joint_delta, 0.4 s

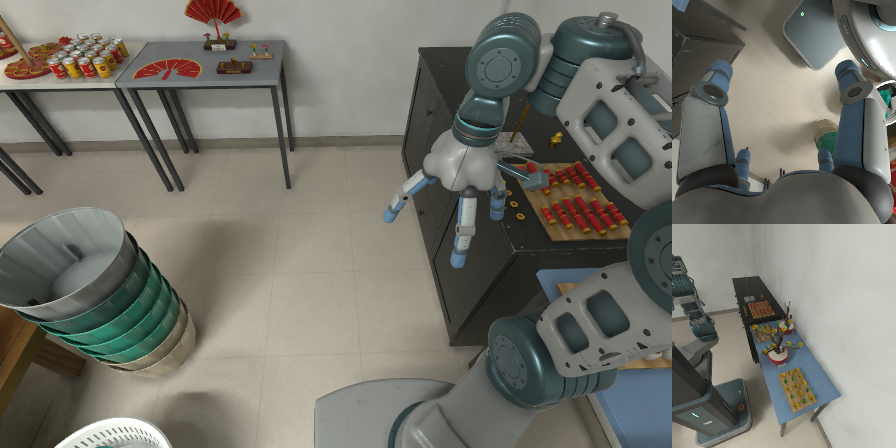R joints 53 -62 -12 102 -53 90 -28, 385 -36 363, 0 0 -100, 0 100 0, 160, tips 0 -93 158, 93 0 158, 0 93 158, -93 0 158. Torso joints 593. Base. Head -2 50. Camera 17 161 781, 64 -2 -77, -3 -100 0

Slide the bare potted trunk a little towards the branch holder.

R504498502498498500500500 B516499454
